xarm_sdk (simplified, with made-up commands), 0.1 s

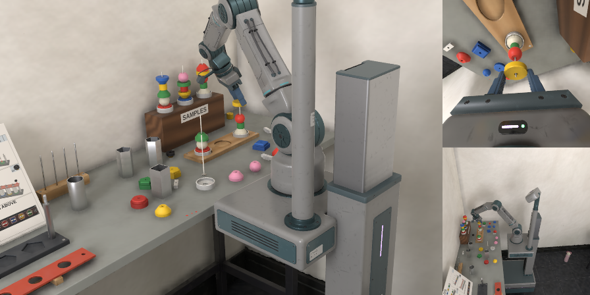R 538 -270 147, -16 -40 -90, 93 -38 0, 48. Base. Camera -842 1127 789, 67 -63 -39, -70 -71 -5
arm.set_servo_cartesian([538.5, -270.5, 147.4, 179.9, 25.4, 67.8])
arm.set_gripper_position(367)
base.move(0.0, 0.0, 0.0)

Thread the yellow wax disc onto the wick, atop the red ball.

arm.set_servo_cartesian([538.5, -270.5, 123.3, 179.9, 25.3, 67.8])
arm.set_gripper_position(290)
